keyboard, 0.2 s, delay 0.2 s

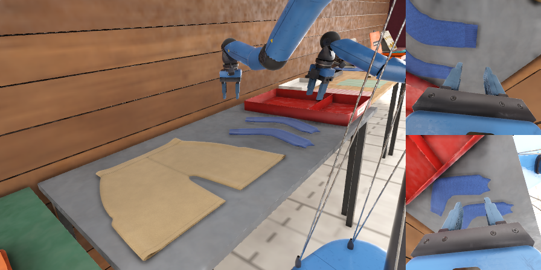R 466 291 1150, -15 98 15, 39 19 -90, 50. L 111 291 1248, -2 100 6, -97 -3 24, 50. Base. Camera 458, -3 36 93, 100 8 0

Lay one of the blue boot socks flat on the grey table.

R> a11 s11 B 4 -11 -0.6
